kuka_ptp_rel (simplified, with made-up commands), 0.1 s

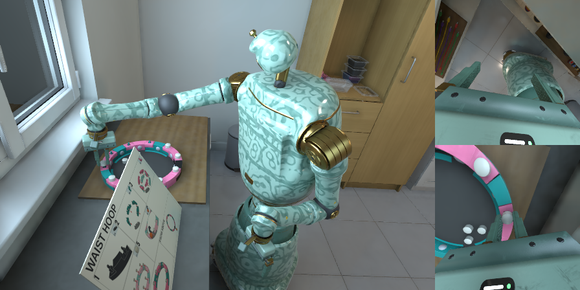R joints 81 21 -48 45 93 -121 -34, 664 -286 853, 0 1 -100, 100 -1 0, 23. L joints -16 -1 -1 136 51 -138 52, 253 237 689, 0 0 -100, 0 -100 0, 110. Torso joints 249. Base. Camera 697 665 1533, -42 -73 -54, -89 45 8

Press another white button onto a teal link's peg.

R: PTP_REL {A1 0.33, A2 -0.12, A3 0.02, A4 -0.05, A5 0.28, A6 -0.47, A7 0.34}
R: GRIP(0.0)
L: PTP_REL {A1 -0.03, A2 0.04, A3 0.03, A4 0.00, A5 0.02, A6 0.07, A7 -0.03}
